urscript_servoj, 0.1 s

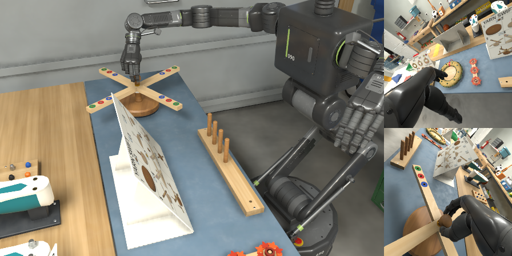R joints 76 60 -67 57 112 -75 -67, 546 -445 152, 0 1 -100, 53 85 1, 30, tips 16 22 124, 24 67 125, 6 68 125, -10 40 65, -21 39 59. L joints 102 92 -59 115 83 -97 37, 363 464 384, 0 0 -100, -96 -29 0, 96, tips 15 12 123, 21 -106 124, 4 -106 125, -13 -107 122, -28 -104 102. Torso joints 261. Base. Camera 989 866 852, -39 -72 -58, -88 47 0
servoj([1.3270, 1.0516, -1.1621, 1.0023, 1.9602, -1.3139, -1.1610]) # right
rq_move(176) # right
set_thumb([0.016, 0.022, 0.124]) # right
set_index([0.024, 0.067, 0.125]) # right
set_middle([0.006, 0.068, 0.125]) # right
set_ring([-0.010, 0.040, 0.065]) # right
set_little([-0.021, 0.039, 0.059]) # right
servoj([1.7860, 1.6009, -1.0325, 2.0126, 1.4454, -1.6872, 0.6455]) # left
rq_move(0) # left
set_thumb([0.015, 0.012, 0.123]) # left
set_index([0.021, -0.106, 0.124]) # left
set_middle([0.004, -0.106, 0.125]) # left
set_ring([-0.013, -0.107, 0.122]) # left
set_little([-0.028, -0.104, 0.102]) # left
set_torso([0.261])
set_base([0.000, 0.000, 0.0000])

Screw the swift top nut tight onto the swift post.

servoj([1.3166, 1.1691, -1.2316, 1.2408, 1.8497, -1.0566, -0.7231]) # right
rq_move(218) # right
set_thumb([0.016, 0.037, 0.122]) # right
set_index([0.024, 0.062, 0.125]) # right
set_middle([0.006, 0.063, 0.124]) # right
set_ring([-0.010, 0.040, 0.063]) # right
set_little([-0.021, 0.039, 0.056]) # right
servoj([1.7834, 1.6021, -1.0348, 2.0129, 1.4447, -1.6835, 0.6455]) # left
set_torso([0.262])
set_base([0.000, 0.000, 0.0007])
